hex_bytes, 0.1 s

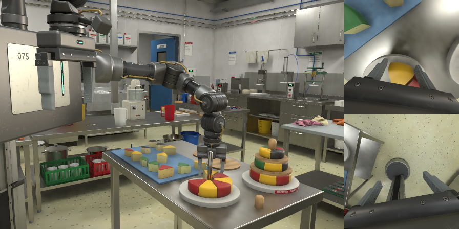R -192 57 523, 0 100 0, -29 0 -96, 110. L 160 399 1040, 0 100 0, 98 0 -20, 73. Base. Camera 439, 0 15 99, 100 -2 0

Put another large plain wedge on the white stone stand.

8008008008008008000008108017F88008007E9B3A800800800
